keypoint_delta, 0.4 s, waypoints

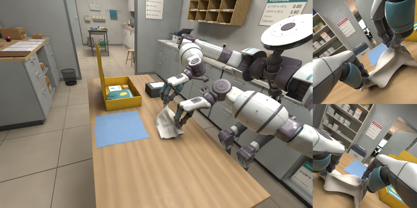R 89 398 705, -31 94 -16, -84 -34 -41, 0, tips 24 57 150, 29 73 155, 6 64 152. L 145 448 567, -28 95 -11, 89 30 34, 0, tips 23 -47 154, 31 -64 155, 11 -61 155. Base. Camera 525, 4 52 86, 100 -7 0

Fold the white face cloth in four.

R532505514501500500501500500t502524487i500473487m501495496 L537487507497499499497498499t504460480i496528486m496513492 B501500500
